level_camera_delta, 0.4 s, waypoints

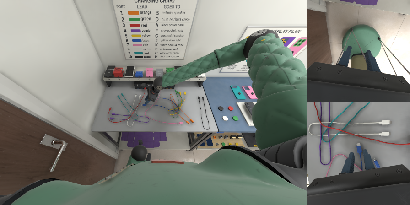R -60 690 505, -48 88 -4, -10 0 100, 25. L -73 840 109, 2 100 -2, 99 -2 -11, 40. Base. Head -9 54. Camera 1549, 0 81 58, 100 0 0

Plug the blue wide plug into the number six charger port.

R486540500501503498500 L500500500 B500500500
